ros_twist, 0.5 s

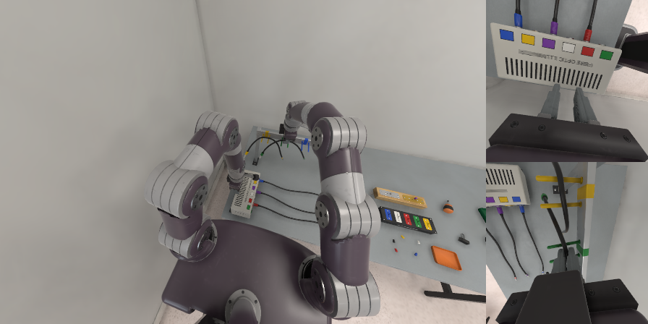R 600 -20 1091, 24 1 -97, 96 17 24, 7. L 357 158 919, 0 0 -100, -100 -3 0, 28. Base. Camera 11 22 1686, 55 17 -82, 30 -96 0

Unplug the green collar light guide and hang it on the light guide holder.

right_twist: {linear: {x: 0.001, y: 0.000, z: 0.000}, angular: {x: 0.00, y: 0.00, z: 0.00}}
right_gripper: {position: 0.024}
left_twist: {linear: {x: 0.001, y: 0.000, z: 0.000}, angular: {x: 0.00, y: 0.00, z: 0.00}}
left_gripper: {position: 0.028}
cmd_vel: {linear: {x: 0.000, y: 0.000}, angular: {z: 0.000}}
